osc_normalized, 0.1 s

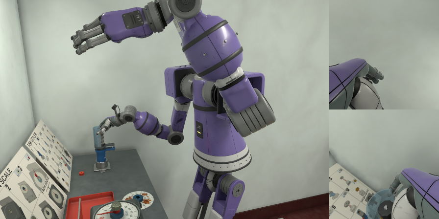R 415 -444 220, 80 -7 -60, -12 -99 -4, 40, tips 14 9 120, 15 81 113, 6 45 63, -10 43 56. L 507 246 677, 32 -86 -40, -93 -36 3, 96, tips 15 12 123, 21 -106 124, 4 -106 125, -13 -107 122. Base. Camera 629 865 648, -42 -88 -24, -90 43 -1

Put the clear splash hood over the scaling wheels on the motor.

[0.000, 0.000, -0.016, 0.000, 0.000, 0.000, 0.49, 0.000, 0.000, 0.000, 0.000, 0.000, 0.000, 0.000, 0.000, 0.000, 0.000, 0.000, 0.000, 0.000, 0.000, 0.000, 0.000, 0.000, 0.000, -1.00, 0.000, 0.000, 0.000, 0.000, 0.000, 0.000, 0.000, 0.000, 0.000, 0.000, 0.000, 0.000, 0.000, 0.000, 0.000]
